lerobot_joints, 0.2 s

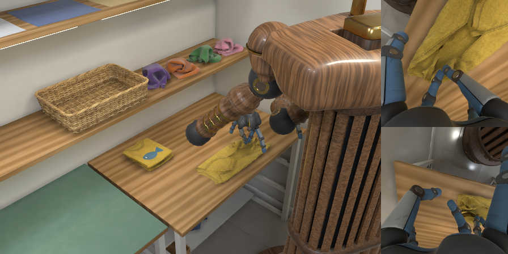R joints -71 51 100 109 -50 -95 -128, 572 -173 113, 0 0 -100, 4 100 0, 28, tips 0 -24 179, 146 0 158, 0 24 179, -146 0 157. L joints 38 42 -93 99 42 -95 -9, 575 49 62, 0 0 -100, -37 93 0, 0, tips 0 6 182, 116 0 177, 0 -12 182, -115 0 177. Torso joints 460. Base. Camera -841 788 1196, 80 -24 -55, -31 -95 -3
{"right_j1.pos": -70.7, "right_j2.pos": 51.0, "right_j3.pos": 100.0, "right_j4.pos": 109.3, "right_j5.pos": -50.0, "right_j6.pos": -94.6, "right_j7.pos": -128.4, "right_grip.pos": 14, "right_thumb_x.pos": 0.0, "right_thumb_y.pos": -23.6, "right_thumb_z.pos": 178.9, "right_index_x.pos": 145.7, "right_index_y.pos": 0.0, "right_index_z.pos": 157.6, "right_middle_x.pos": -0.3, "right_middle_y.pos": 24.3, "right_middle_z.pos": 178.8, "right_ring_x.pos": -145.6, "right_ring_y.pos": 0.0, "right_ring_z.pos": 157.4, "left_j1.pos": 38.1, "left_j2.pos": 41.8, "left_j3.pos": -92.7, "left_j4.pos": 98.8, "left_j5.pos": 42.0, "left_j6.pos": -94.7, "left_j7.pos": -8.7, "left_grip.pos": 0, "left_thumb_x.pos": 0.0, "left_thumb_y.pos": 6.0, "left_thumb_z.pos": 181.6, "left_index_x.pos": 116.2, "left_index_y.pos": 0.0, "left_index_z.pos": 176.5, "left_middle_x.pos": 0.2, "left_middle_y.pos": -12.1, "left_middle_z.pos": 182.3, "left_ring_x.pos": -115.1, "left_ring_y.pos": 0.0, "left_ring_z.pos": 177.1, "t1.pos": 460.0, "forward.pos": 0.0, "left.pos": 0.0, "turn_left.pos": 0.0}

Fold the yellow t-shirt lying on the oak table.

{"right_j1.pos": -70.8, "right_j2.pos": 51.0, "right_j3.pos": 100.0, "right_j4.pos": 109.3, "right_j5.pos": -50.0, "right_j6.pos": -94.6, "right_j7.pos": -128.4, "right_grip.pos": 14, "right_thumb_x.pos": 0.0, "right_thumb_y.pos": -23.4, "right_thumb_z.pos": 179.0, "right_index_x.pos": 145.3, "right_index_y.pos": 0.0, "right_index_z.pos": 157.8, "right_middle_x.pos": -0.1, "right_middle_y.pos": 24.5, "right_middle_z.pos": 178.6, "right_ring_x.pos": -145.5, "right_ring_y.pos": 0.0, "right_ring_z.pos": 157.7, "left_j1.pos": 37.7, "left_j2.pos": 41.7, "left_j3.pos": -91.9, "left_j4.pos": 98.4, "left_j5.pos": 41.7, "left_j6.pos": -94.8, "left_j7.pos": -7.7, "left_grip.pos": 0, "left_thumb_x.pos": 0.0, "left_thumb_y.pos": -31.6, "left_thumb_z.pos": 154.0, "left_index_x.pos": 116.1, "left_index_y.pos": 0.0, "left_index_z.pos": 176.4, "left_middle_x.pos": 0.0, "left_middle_y.pos": 39.4, "left_middle_z.pos": 138.4, "left_ring_x.pos": -115.1, "left_ring_y.pos": 0.0, "left_ring_z.pos": 177.0, "t1.pos": 460.0, "forward.pos": 0.0, "left.pos": -0.3, "turn_left.pos": 0.0}
